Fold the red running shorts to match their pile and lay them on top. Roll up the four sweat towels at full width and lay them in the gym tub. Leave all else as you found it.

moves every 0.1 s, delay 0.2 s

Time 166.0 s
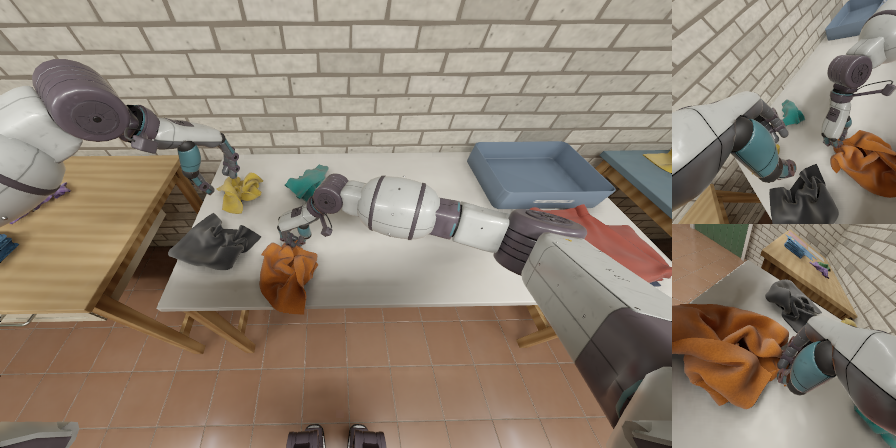C552 R467666363500600500401500511000t523553650i529571653m506568652e596598319 L428595359501600500452500412045t521475653i530409655m506409655e337565257 E500552

Rt502524489i499482493m501495498
hold
Rt502525489m500494498
R501503501
R502500502
R503496503i501481493
R504489504m500494497 L500500501
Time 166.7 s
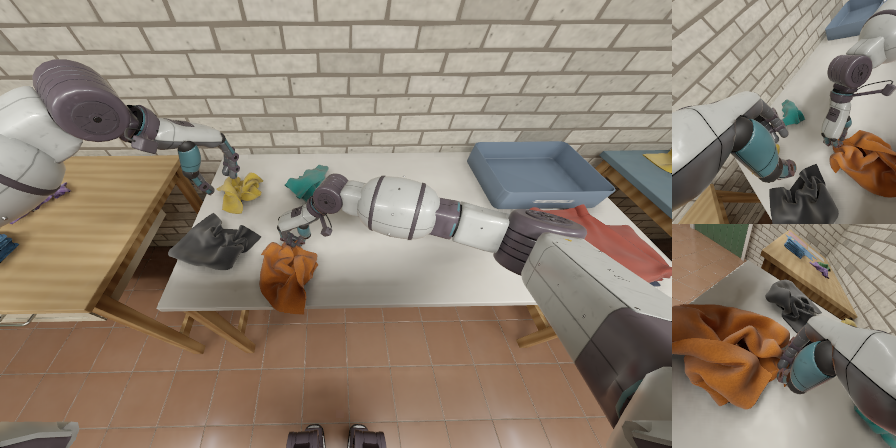C552 R467666362500600500401500511000t522553651i529571653m506568652e596598319 L428595359501600500452500412045t521475653i530409655m506409655e337565257 E500552

R504482505500501500500t503525488 L500500501
R506477505i498481492m501494497 L500500501
R508474506499501500500t502525488 L500500501
R510469508 L500500502
R512465509500502500500e511480505 L501500503
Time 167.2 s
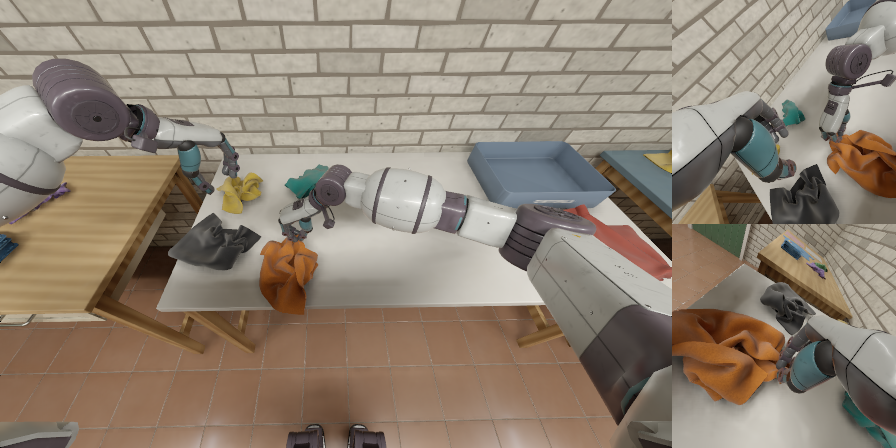C552 R469659364500600500401500512000t523553651i531570654m506567652e599595319 L428595359501600500452500412045t521475653i530409655m506409655e337565257 E500552

R516465509500503501500 L501500503500499499500
R518466510501503503500 L501501502500499497500
R520467510501503504500 L502501502500499496500
R521467510501503504500 L503501502500498495500
R523468510501503505500 L504501502500498495500
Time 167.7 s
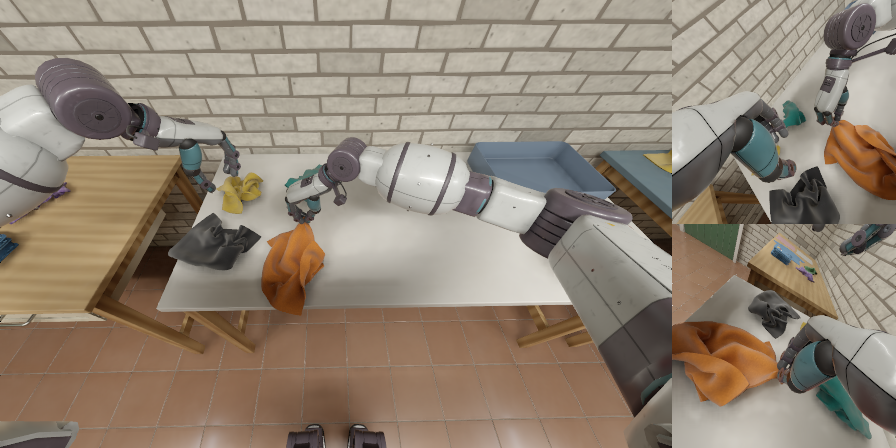C552 R476641369498600501401498516000t522554651i529570653m506567652e606587320 L429595361503600500453501412045t521475653i530409655m506409655e337566257 E500552

R524470509501503505500 L504503502499499495500
R524470509501503505500e523486490 L506502502499499495500
R525471509501503504500 L506502502500498495500
R526470509500503504500 L506502502500498495500
R525471508500503505500 L506503502500498496500
